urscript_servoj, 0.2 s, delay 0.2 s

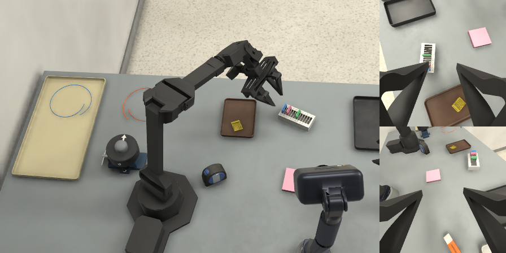R joints 41 -6 122 62 42 98, 282 -113 177, 0 79 -61, 99 -7 -9, 66. L joints 22 13 93 35 72 86, 415 202 152, -14 -54 -83, -96 27 -1, 44. Camera -514 31 1449, 49 25 -83, 30 -95 -11
servoj([0.7232, -0.1115, 2.1335, 1.0750, 0.7380, 1.7094]) # right
rq_move(0) # right
servoj([0.3924, 0.2321, 1.6239, 0.6152, 1.2589, 1.5043]) # left
rq_move(83) # left

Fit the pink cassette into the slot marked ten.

halt
